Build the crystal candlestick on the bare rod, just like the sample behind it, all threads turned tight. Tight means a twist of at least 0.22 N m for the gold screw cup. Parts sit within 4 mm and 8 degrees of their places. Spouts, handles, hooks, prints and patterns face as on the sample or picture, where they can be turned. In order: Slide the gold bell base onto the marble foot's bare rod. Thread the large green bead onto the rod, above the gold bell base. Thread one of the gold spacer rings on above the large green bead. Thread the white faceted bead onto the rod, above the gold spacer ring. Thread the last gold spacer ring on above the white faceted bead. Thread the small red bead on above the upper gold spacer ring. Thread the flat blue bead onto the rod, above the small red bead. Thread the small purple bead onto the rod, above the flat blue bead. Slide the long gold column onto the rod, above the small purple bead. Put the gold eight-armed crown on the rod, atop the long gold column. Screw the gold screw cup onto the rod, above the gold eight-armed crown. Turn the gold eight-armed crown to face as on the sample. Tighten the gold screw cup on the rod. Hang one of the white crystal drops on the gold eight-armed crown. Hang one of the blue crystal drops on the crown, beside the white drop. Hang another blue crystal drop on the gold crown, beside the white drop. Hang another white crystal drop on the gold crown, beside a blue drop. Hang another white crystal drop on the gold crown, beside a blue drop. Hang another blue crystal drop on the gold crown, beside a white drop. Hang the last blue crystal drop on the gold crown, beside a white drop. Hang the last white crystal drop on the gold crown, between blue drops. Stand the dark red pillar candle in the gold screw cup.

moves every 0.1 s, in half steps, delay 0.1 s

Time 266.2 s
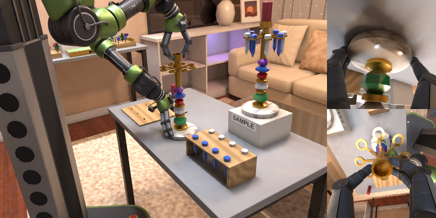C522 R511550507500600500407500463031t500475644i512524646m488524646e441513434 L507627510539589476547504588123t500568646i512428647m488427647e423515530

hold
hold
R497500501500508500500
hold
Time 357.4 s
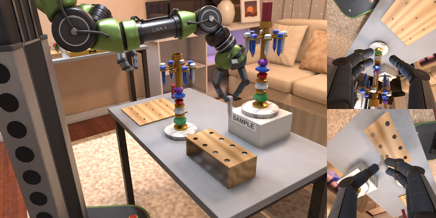C522 R547569447503600500400503498012t500486645i512515647m488515647e445513422 L464564532531594486543500590031t500525645i512476647m488476647e364484554

R425412598501476503500
R422414596499476502500
R418414596500474500500
R411418594502474501500
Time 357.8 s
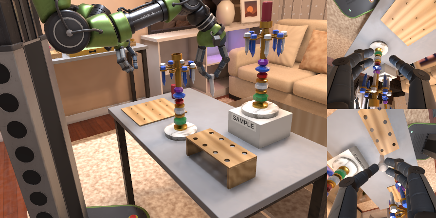C522 R535555462502600500401502486012t500486645i512515647m488515647e440514423 L464564532531594486543500590031t500525645i512476647m488476647e364484554

R408420592502476501500
R406422591502478501500
R407424590502478501500
R409440586501480503500
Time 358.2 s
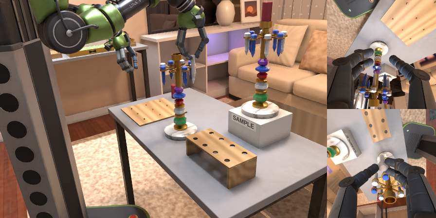C522 R521542477502600500404502472012t500486645i512515647m488515647e437514424 L464564532531594486543500590031t500525645i512476647m488476647e364484554

R417460581501484503500
R437494561499488502500t500509497m500491496
R460520537
R478528518502496501500
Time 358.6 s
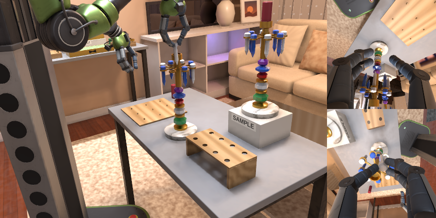C522 R508534490502600500407502463012t500486645i512515647m488515647e436514426 L464564532531594486543500590031t500525645i512476647m488476647e364484554

R490520506502498501500
R497510501
hold
hold
